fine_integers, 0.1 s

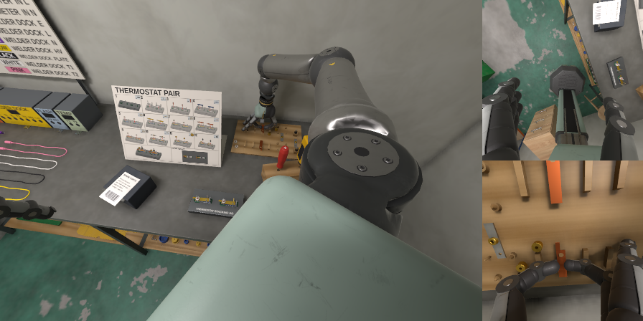R 450 -680 18, 1 0 -100, 86 50 1, 6, tips 0 -14 130, 23 92 138, 0 10 131, -23 92 138. L 398 102 402, 0 0 -100, 0 -100 0, 126, tips 0 76 145, 23 -74 147, 0 -74 147, -23 -74 147. Base. Head -52 52. Camera 100 -62 669, 38 -48 -79, -79 -62 0
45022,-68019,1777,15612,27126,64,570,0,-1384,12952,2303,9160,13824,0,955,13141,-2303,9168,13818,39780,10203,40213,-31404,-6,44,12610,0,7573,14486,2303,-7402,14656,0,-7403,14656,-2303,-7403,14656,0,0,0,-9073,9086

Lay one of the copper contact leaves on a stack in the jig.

45075,-68056,2220,15612,27127,63,0,0,-1019,12766,2303,9283,13659,0,458,12910,-2303,9322,13632,39795,10205,40211,-31415,-7,28,12610,0,7573,14486,2303,-7403,14656,0,-7403,14656,-2303,-7403,14656,16,16,3,-9067,9086
